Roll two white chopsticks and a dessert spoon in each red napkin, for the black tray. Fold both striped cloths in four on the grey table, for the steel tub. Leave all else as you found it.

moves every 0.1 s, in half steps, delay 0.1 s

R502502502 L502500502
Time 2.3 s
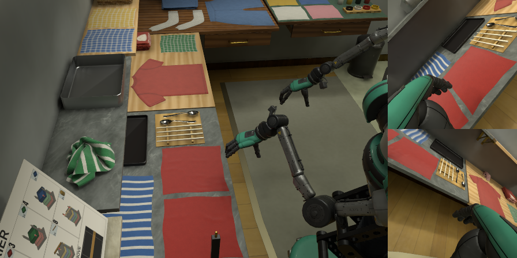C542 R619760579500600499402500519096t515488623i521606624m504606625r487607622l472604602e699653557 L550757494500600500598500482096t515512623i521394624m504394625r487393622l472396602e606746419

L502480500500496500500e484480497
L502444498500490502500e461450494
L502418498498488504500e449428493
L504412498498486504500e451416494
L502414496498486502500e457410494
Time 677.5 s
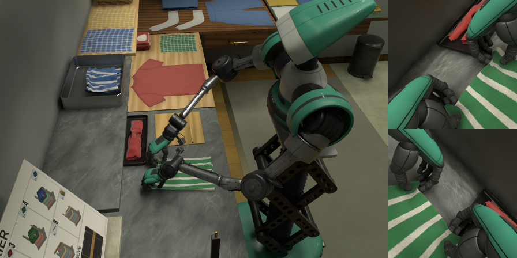C542 R463805525502600496408500462016t516535622i521564624m504569624r488566622l473568610e541723596 L461805491501600504595501469017t516464622i521435625m504430624r487433621l472431609e560741442

R510510503m500496500r500497500 L512508497t500496499i500504499m500505500r500504500l500504500
Rt500503500i500497500m500496500
R512510505t500503499i500497499m500496500r500497500l500498500 L510510497t500497500i500503500m500504500r500502500l500502500
Rt500503499i500497499l500498500 L512510497r500502500l500502500
R511510505t500503499i500497499m500497500r500497500l500497500 Lt500498500i500502500
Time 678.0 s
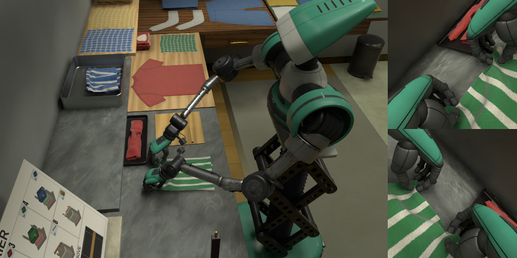C542 R464805525501600496408499462008t516539621i521560624m504564624r488562622l473564610e541723596 L462805491500600504595501469007t516459621i521440624m504435624r487438621l472436609e561741441

R511510505t500502500 L512510495t500497499i500503499m500504500r500503500l501503500
R512512505t500502500 L512510495i500503499
Ri500497500m500498501
Rt500502500 L510508497i500502500r500501500l500501500
Rr500499500l500499500 Lt500498500
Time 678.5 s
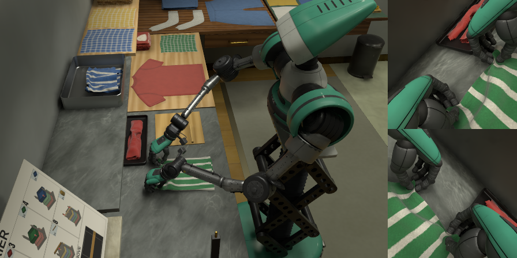C542 R464805526501600496408499462005t517541621i521559624m504563624r488559622l473561610e541723597 L462805491500600504595501469002t516457621i521442623m504438623r487441621l473439609e562742440

Rt500503500i499496499m500497500r500498500l500498500 Li499503500r500501500
Lm500502500l500501500
Rt500503499m500496500l500498500 Lt500497499i500504499m500503500r500502500l500502500
Rt500503499i500496499r500498500 Li500504499
Ri500495499 Lt500498499
Rt500504499m500497500l500499500 Lr500501500
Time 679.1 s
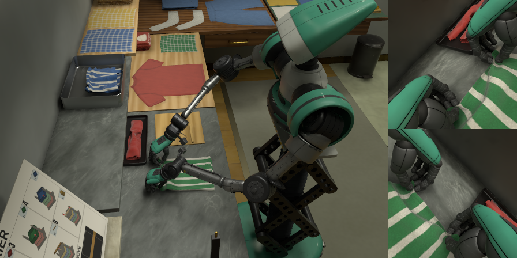C542 R465805525501600496408499462002t516542621i521558624m504561624r488557622l473559610e542723597 L463805491501600505595501469001t516457621i521442624m504440624r487443621l472441609e562742440

Rt500506498i500494498m500496500 Lt500494498i500505499m500502500
Rt500507498i500494498r500499500l500499500 Lt500493498
Ri500493498l500499500 Ll500501500
Lt500492497i499506498m500503500r500501500
Rt500508497m501496499r500499500l500499500 L506510497l500502500
Ri499493498l500499500 Li499507498
Rm500495499r500499500 Lr500501500
hold
Ri500492497l500499500 Lt501491497m501503500r500501500
Rt500509497r500499500
R509504505 L508502497m500503499l500501500
R511492505 L510490497i500508497m500503499r500501500
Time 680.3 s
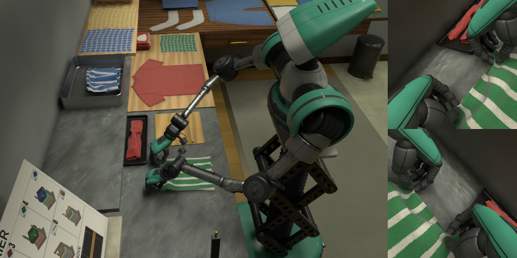C542 R465805526501600496408500462001t517542622i521557625m504559625r488554622l473556610e542723597 L463805491501600504595501469000t516457622i521442625m504442625r487446621l472444609e562742440

R511482505l500499500 L508480497t501490496
R508474503i499491497m501496498 L508472499m500503499
R508472501 L508472499
R506474501 L506474499
R506484501t500510496m500496499r500499500 L504482500i499509497
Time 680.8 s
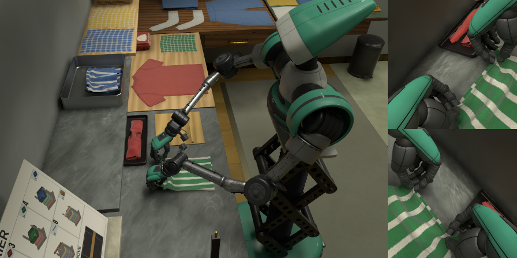C542 R466799526502600496408500462000t516542622i521557625m504558624r488553622l473555610e542721600 L464799491501600504595500469000t516457622i521442625m504443624r487447621l472445609e563742437

R504494502
hold
Lr500501500l500501500
L506498497
R512490501l500499500 L512488499
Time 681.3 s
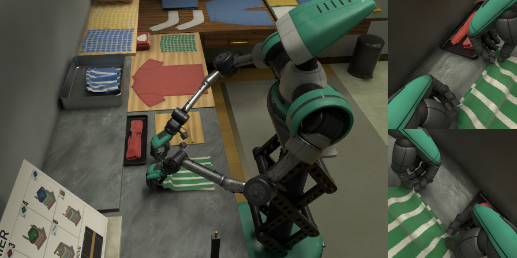C542 R466798526502600496407500462000t516542622i521557625m504557625r488552622l473555610e542720601 L464797491501600504595500469000t516457622i521442625m504443624r487447621l472445609e563741437

R520474500 L520474500
R524464502500502500500 L524464500498500498500
R526462502 L526462500
R528470501502502498500 L528470501500498498500
R530478501502502498500 L532478501
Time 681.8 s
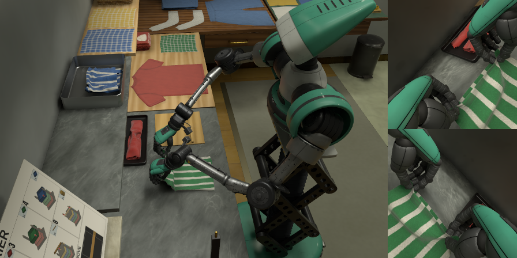C542 R471789526502600496407501463000t516542622i521557625m504557625r488552622l473554610e544718606 L469789491502600504595499470000t516457622i521442625m504443624r487448621l472446609e565742433

R530482501500502500500 L532482499500498500500
R532482501500502500500e498492504 L532482499500496500500
R532484503500504500500e496492502 L534482501
R532484503 L534482501500498500500
R534488503500502500500 L536488501498498500500
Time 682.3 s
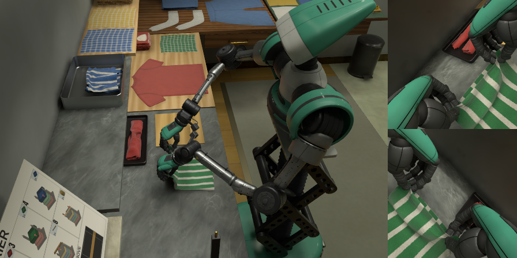C542 R479784527502600496406500466000t516542622i521557625m504557625r488552622l473554610e546715610 L477784491502600504596500472000t516457622i521442625m504444624r487448621l472446609e570744429

R538492503500502498500 L538492501498496500500
R540496502502504498500 L540496502500496498500
R542498502 L542496502
R540498502500504500500 L542496502500498500500
R540496502 L542496500500496500500
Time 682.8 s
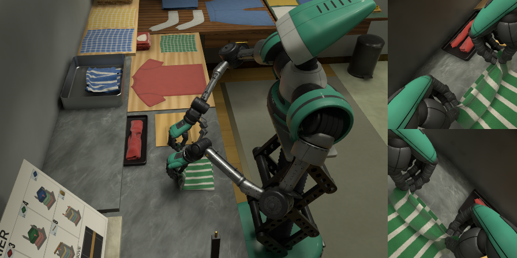C542 R488783527502600496405501468000t516542622i521557625m504557625r488552622l473554610e549715613 L486782492502600504597499475000t516457622i521442625m504444624r487448621l472446609e575745427

R540502502500502500500 L540502502
R538508503502502500500 L538508501500498500500
R538514503502504500500 L540512500500496500500e510500495
R538514503 L540512502
R538512503500504500500 L538512503500498500500
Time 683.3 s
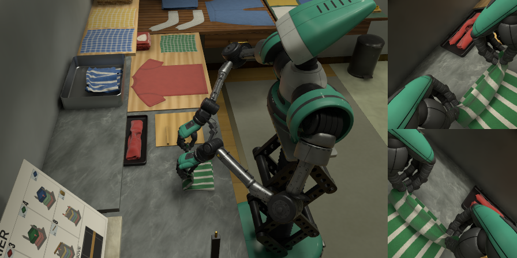C542 R498784527502600496404501471000t516542622i521557625m504557625r488552622l473554610e553717616 L497783492501600504598500478000t516457622i521442625m504443624r487448621l472446609e583747423

R538514503 L540514502500498498500
R538520503500502500500 L540518502500496500500
R540526502500502500500 L540526502
R540530502500502500500e501510494 L542530502498498500500
R540532502 L540530502500498498500
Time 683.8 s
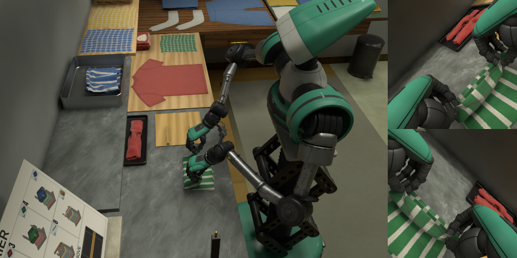C542 R508789528502600496404501474000t516542622i521557625m504557625r488552622l473554610e557719618 L507789493501600504598499481000t516457622i521442625m504443624r487448621l472446609e590748421

R532528503500502500500 L534528501
R526526502 L526524500
R520524502 L522522500
R520522502 L520522500
R514514501 L516516501
